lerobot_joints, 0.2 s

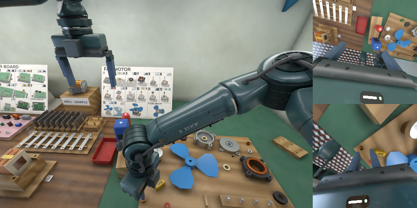R joints 107 1 -112 109 -81 66 39, 310 50 67, 1 -2 -100, 90 -43 2, 28. L joints 137 36 -116 87 126 -97 44, 459 205 346, 0 0 -100, 0 -100 0, 110. Torso joints 347. Base. Camera 118 5 495, 84 4 -54, 5 -100 0
{"right_j1.pos": 106.6, "right_j2.pos": 0.9, "right_j3.pos": -112.4, "right_j4.pos": 109.3, "right_j5.pos": -81.0, "right_j6.pos": 65.6, "right_j7.pos": 38.6, "right_grip.pos": 26, "left_j1.pos": 136.8, "left_j2.pos": 36.4, "left_j3.pos": -115.9, "left_j4.pos": 86.7, "left_j5.pos": 125.8, "left_j6.pos": -97.2, "left_j7.pos": 44.0, "left_grip.pos": 100, "t1.pos": 346.5, "forward.pos": 0.0, "left.pos": 0.0, "turn_left.pos": 0.0}

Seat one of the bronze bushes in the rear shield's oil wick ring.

{"right_j1.pos": 104.7, "right_j2.pos": -0.9, "right_j3.pos": -113.7, "right_j4.pos": 108.1, "right_j5.pos": -82.9, "right_j6.pos": 64.2, "right_j7.pos": 39.3, "right_grip.pos": 26, "left_j1.pos": 136.8, "left_j2.pos": 36.5, "left_j3.pos": -115.9, "left_j4.pos": 86.7, "left_j5.pos": 125.8, "left_j6.pos": -97.2, "left_j7.pos": 44.0, "left_grip.pos": 100, "t1.pos": 346.6, "forward.pos": 0.0, "left.pos": 0.0, "turn_left.pos": 0.0}
